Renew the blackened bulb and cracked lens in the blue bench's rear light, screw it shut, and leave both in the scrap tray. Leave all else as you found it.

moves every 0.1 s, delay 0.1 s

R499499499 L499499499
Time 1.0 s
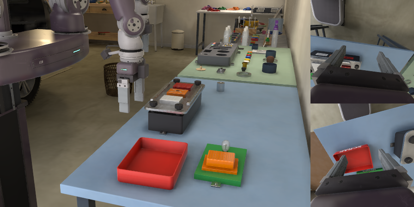C520 R485586487501600500535500594094e453467477 L486574618500600500535499594094e461458588

B501503500
B502511502
B503522504
B505534505
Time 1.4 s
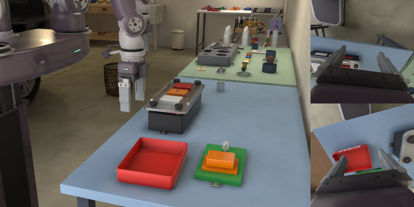C520 R486586489501600500534500594094e454467479 L487573620500600501535499594094e462458589

B507543506
B508550508
B508555509
B509558509
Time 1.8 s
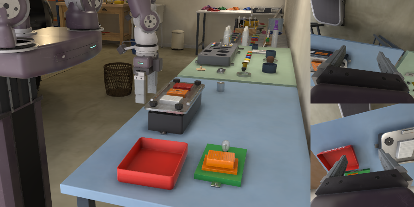C520 R497586509501600500532500595094e463467496 L494574640500600500533500595094e469458606

B509558509
B509556509
B508553509
B507547508
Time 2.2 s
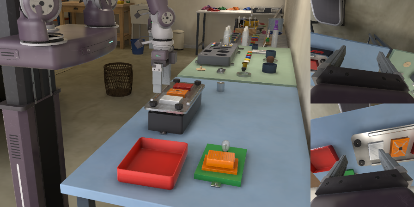C520 R509586535501600500530500595094e476467520 L503574666500600500530500595094e479458631

B506538506
B505529504
B503519503
hold
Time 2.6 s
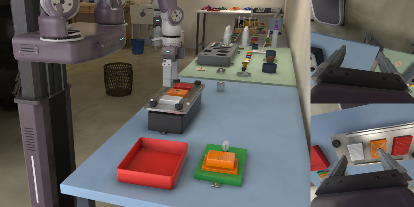C520 R516586550501600499528500596094e484466537 L508574681500600500528500596094e485458647

hold
hold
hold
hold
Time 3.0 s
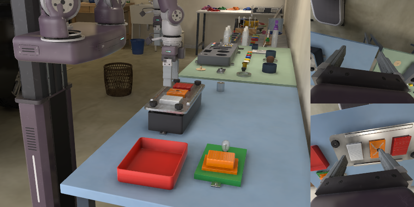C520 R516586550501600500528500596094e485466538 L508573681500600501528499596094e486458649

hold
hold
hold
hold
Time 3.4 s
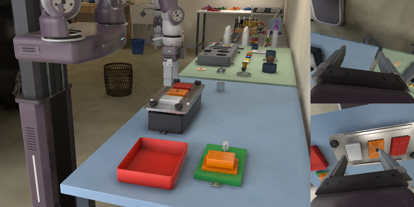C520 R517586551501600500528500596094e485467539 L508574682500600500528500596094e486458649

R499495499500503500500 L500493494500502500500
R499490500501507501500 L501489488500507500500
R498486499501516501500 L504488476500519500500
R497482497500526500500 L507488464500532500500
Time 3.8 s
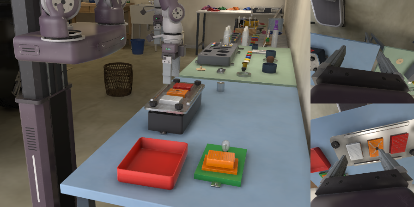C520 R517584551500600500533500594094e484465538 L509571679500600500533500595094e485456647

R495478494500535500500 L509490453500544500500
R493477492500542500500 L510492446499553500500
R490478489499545501500 L511494443499556500500
R488480486499545501500 L511496443499557500500
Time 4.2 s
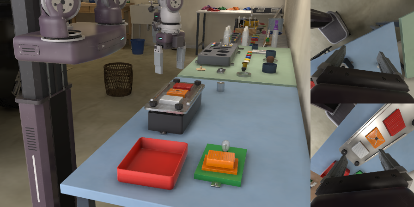C520 R514574548500600500580499560094e479459535 L513567657500600501587500549094e486451635

R486483483500545500500 L511497443499557500500
R484487481500545500500 L512497442499557500500
R483492480500545501500 L512498442498557500500
R483495480499544501500 L511499443498556500500
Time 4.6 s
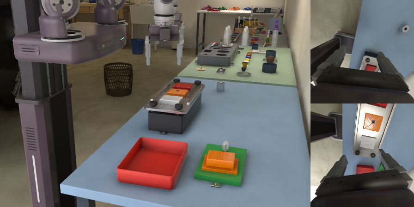C520 R508567541500600501600500496094e472452530 L518566633499600502594501466094e488448621

R484497481499541500500 L511499445498554499500
R485499482499537500500 L510499449498549499500
R488499485500528500500 L508499458498537500500
R490499489500518501500 L506500468499525500500
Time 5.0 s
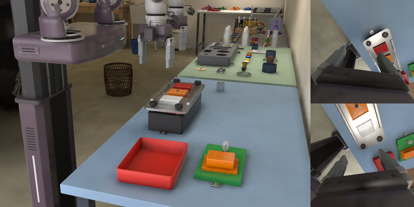C520 R502566533500600501580500440094e468449526 L523566610500600501544501410094e490447609

R493499493499509501500 L504500479499513500500
R495500496499503500500 L502499488499505500500
L500499495
R499499500500500500500
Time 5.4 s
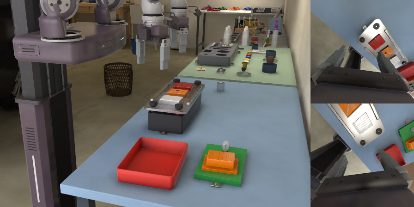C520 R499566530500600500572500431094e466448524 L525566602500600501528501404094e491448605

R499499500
hold
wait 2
L499499499
R498499499
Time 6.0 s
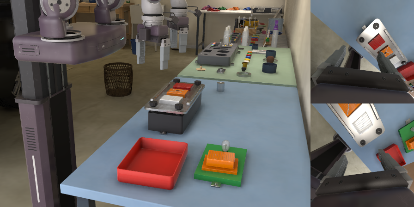C520 R499566530500600500572500431094e466448524 L525566602500600501528501404094e491448604

hold
L498499500
R499499500
L499499500
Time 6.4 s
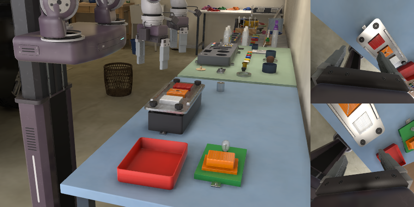C520 R499566530500600500572500431094e466448524 L524566602500600501528501404094e491448604

R499501500 L499501500
R499507500e500508500 L499507500e500507500
R499515500e500516500 L499515500e499516500
R499522500e501521500 L499521499e501521500
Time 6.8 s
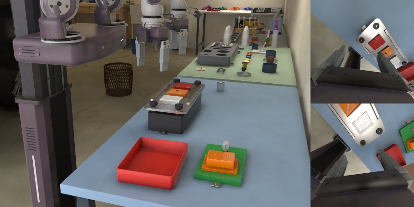C520 R499569530500600500572500431094e466449524 L524569602500600501528501404094e491449604

R499525500e504523501 L499524499e504522500
R499522499e502521500 L499522500e502521500
R499519499e500520500 L499519500e500520501
R499518500e499519500 L499518500e499519500
